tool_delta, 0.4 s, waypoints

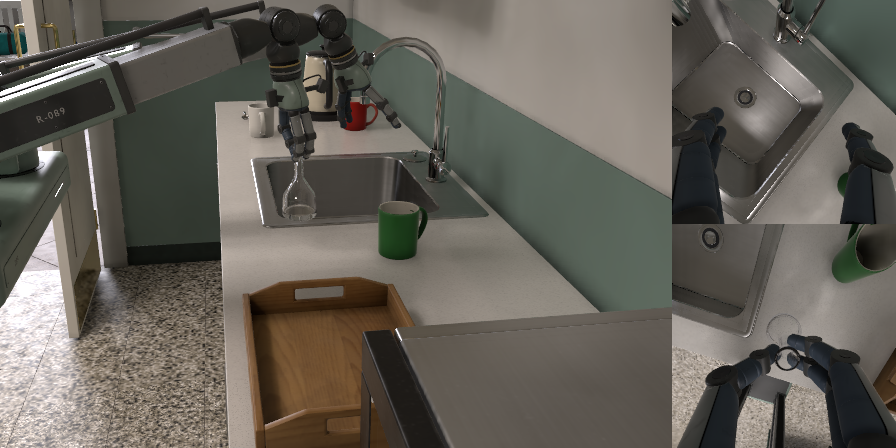R -74 392 1397, 12 99 7, 52 0 -85, 6, tips 0 -12 145, 12 12 147, -12 11 146. L 77 384 1625, 37 90 22, 72 -13 -68, 126, tips 0 75 145, 12 -73 147, -12 -74 147. Camera 582, 0 36 93, 100 -1 0

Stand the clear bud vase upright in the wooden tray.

R448635465500500501494t500509496i500492496m500493497 L500500500t500500500i500500500m500500500
